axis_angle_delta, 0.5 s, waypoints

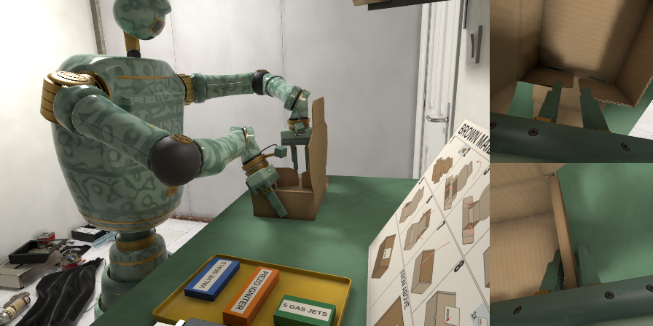R 490 -28 23, 52 -6 -85, 0 -100 7, 20. L 501 212 79, 5 0 -100, -100 2 -5, 28. Base. Camera 676 -833 349, -32 92 -23, 95 32 -6

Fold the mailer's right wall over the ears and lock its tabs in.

right position: 0.2 0.1 0.1; rotation: 0.43 -0.86 -0.29 2.7
left position: 0.1 0.1 -0.6; rotation: 0.04 1.00 -0.02 0.7; gripper: 2.9
base: 0.0 0.0 0.0
